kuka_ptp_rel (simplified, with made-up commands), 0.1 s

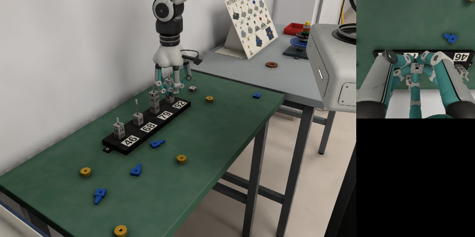R joints 15 41 109 -2 31 -27, 527 -145 142, -1 0 -100, 97 25 -1, 23, tips 0 -19 145, 16 -6 146, 12 16 146, -11 15 146, -15 -5 146. Torso joints 870. Base. Camera 295 741 599, 20 -83 -53, -97 -22 -2

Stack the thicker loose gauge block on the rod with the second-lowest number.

PTP_REL {A1 -1.45, A2 1.79, A3 -4.47, A4 -0.02, A5 2.51, A6 1.45}
GRIP(8.1)
SET_index({index_x -0.7, index_y 1.0, index_z -0.1})
SET_middle({middle_x -1.1, middle_y -0.6, middle_z -0.5})
